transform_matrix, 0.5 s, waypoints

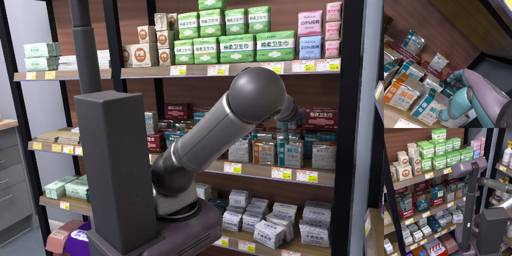R 547 -46 1029, 46 17 -87, 82 30 49, 79, tips 15 0 125, 21 94 126, 4 94 125, -12 95 122, -28 95 107. Base. Camera -391 -607 1330, 64 73 -25, 74 -67 -7
matrix: -0.341 0.822 0.455 0.547 0.940 0.297 0.168 -0.046 0.003 0.485 -0.874 1.029; gripper: 0.079; thumb: 0.015 0.000 0.125; index: 0.021 0.094 0.126; middle: 0.004 0.094 0.125; ring: -0.012 0.095 0.122; little: -0.028 0.095 0.107
base: 0.000 0.000 0.000

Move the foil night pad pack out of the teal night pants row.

matrix: -0.329 0.827 0.457 0.563 0.944 0.290 0.154 -0.040 -0.005 0.482 -0.876 0.991; thumb: 0.015 0.001 0.124; ring: -0.013 0.095 0.122
